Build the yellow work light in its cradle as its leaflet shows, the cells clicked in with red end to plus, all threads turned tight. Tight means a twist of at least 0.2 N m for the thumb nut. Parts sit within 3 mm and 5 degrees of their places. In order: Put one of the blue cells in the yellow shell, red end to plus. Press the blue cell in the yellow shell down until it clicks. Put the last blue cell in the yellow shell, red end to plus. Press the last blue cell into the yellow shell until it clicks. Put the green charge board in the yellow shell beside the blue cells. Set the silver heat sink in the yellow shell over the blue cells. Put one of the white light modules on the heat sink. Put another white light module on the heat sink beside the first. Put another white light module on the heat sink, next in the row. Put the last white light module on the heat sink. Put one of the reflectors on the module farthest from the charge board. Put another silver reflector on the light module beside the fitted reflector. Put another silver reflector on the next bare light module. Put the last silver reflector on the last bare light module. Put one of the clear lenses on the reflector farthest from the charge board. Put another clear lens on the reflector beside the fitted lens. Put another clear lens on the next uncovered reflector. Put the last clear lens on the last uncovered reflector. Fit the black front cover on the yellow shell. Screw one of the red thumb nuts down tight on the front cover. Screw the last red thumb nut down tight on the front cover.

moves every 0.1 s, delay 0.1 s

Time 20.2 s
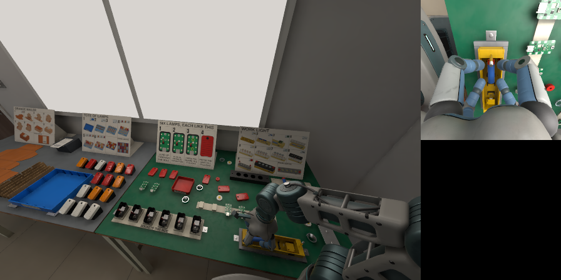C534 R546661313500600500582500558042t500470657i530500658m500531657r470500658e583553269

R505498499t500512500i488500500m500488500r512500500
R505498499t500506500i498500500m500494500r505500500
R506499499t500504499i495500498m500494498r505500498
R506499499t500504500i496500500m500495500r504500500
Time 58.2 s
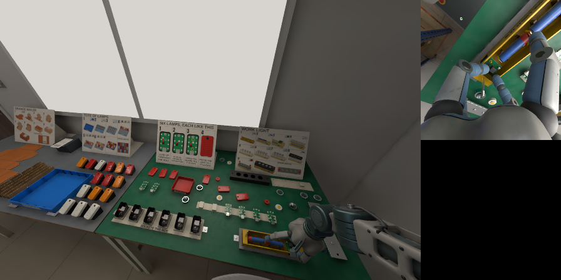C534 R583665307501599510517490598016t500482657i602500653m500517657r394500652e584553246

R502477501t500502500i506500497m500502500r495500497
R505469502i512500493m500499498r488500492
R513469505t500500501i513500492m500497498
R519474508i512500492r491500493
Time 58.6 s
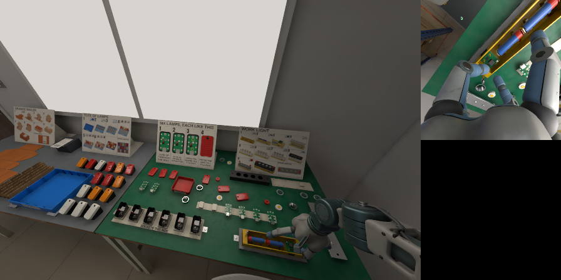C534 R584656307501599510517490598018t500483657i606500651m500520659r390500650e584553239

R517483508t500499500i510500493r493500494
R512491505i508500494r494500495
R506497502i507500495r495500495
hold
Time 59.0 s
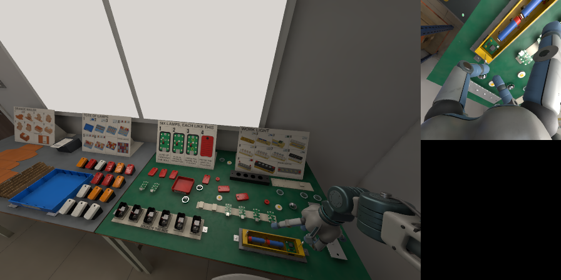C534 R591648310500599510517490598017t500482657i620500642m500518658r380500642e584553238

hold
hold
Rt500495502i499500501m500505502r501500501
Rt500476507i491500507m500524507r508500507
Rt500449506i480500514m500551506r519500513
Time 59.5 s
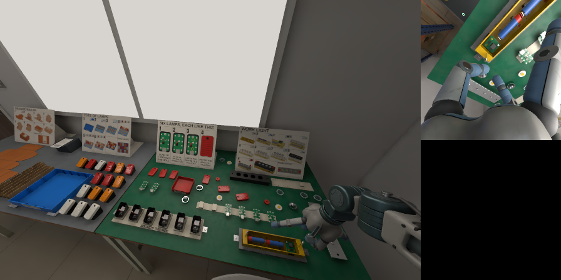C534 R591647310501599510517490598018t500481658i624500639m500519658r377500639e584552238

Rt500442501i474500516m500565499r526500516
Rt500448494i478500513m500555494r523500513
Rt500470493i486500507
hold
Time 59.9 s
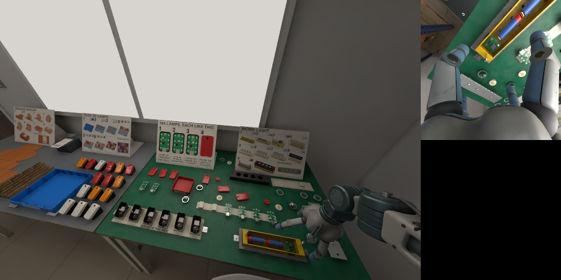C534 R591647310501599510517490598139t500420662i600500654m500579662r400500654e584552238

hold
R500499500500501500500t500500499i498500500m500501499r502500500
R500497501500504500500t500512500i487500500m500489499r513500500
R501495501500507500500r512500500
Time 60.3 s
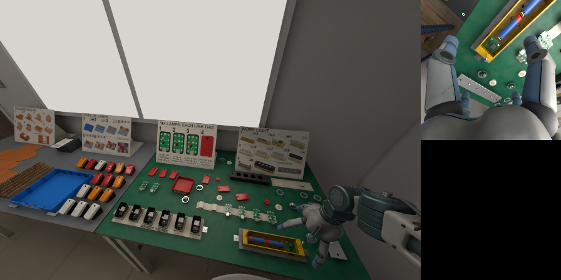C534 R591647310501599510517490598160t500407658i593500657m500593658r407500658e584552238

R503492501500512500500t500511500i488500500m500489500r511500500
R505490502500516500500t500511500i489500500m500489500r510500500
R509491504499521501500t500511500i488500500m500489500r511500500
R513494506499524501500t500511500i489500500m500489500r510500500
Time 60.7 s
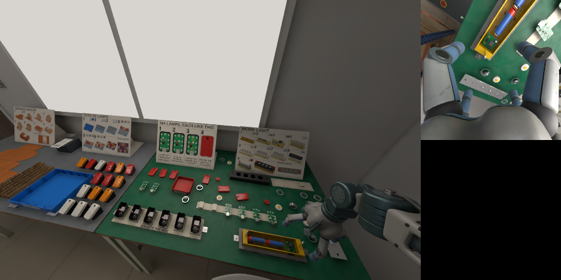C534 R593644311502599510533490594139t500422658i579500658m500580658r420500658e584553238

R516499508499525500500t500510500i489500500m500489500r510500500
R518503508499526500500t500511500i489500500m500489500r510500500
R519506508499527501500t500511500i488500500m500489500r510500500
R519507508499527501500t500511500i489500500m500489500r510500500
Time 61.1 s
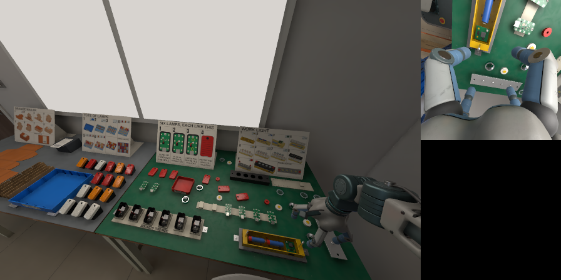C534 R599643314504600507565492575112t500435658i566500658m500567658r432500658e585553243

R518508508499527501500t500504500i495500500m500491500r511500500
R518508508499527500500t500504500i495500500m500495500r504500500
R519508507499527500500m500497500r505500500
R519507508500527501500t500503499i495500499m500496499r503500499e508505515
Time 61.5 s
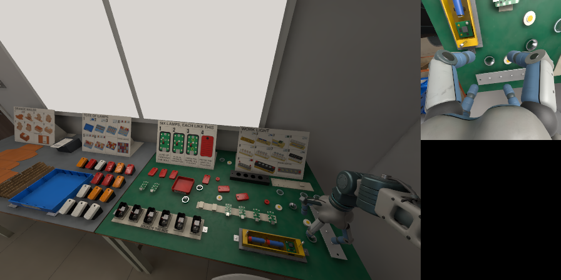C534 R607647317505600503590494543093t500444658i557500658m500556658r443500658e587553251

R519507508500527501500t500506499i491500499m500491499r508500499e509506514
R519508507500527501500t500499500i499500500m500499500r501500500e509507514
R519508508500526501500t500498500i502500500
R519508508501526501500
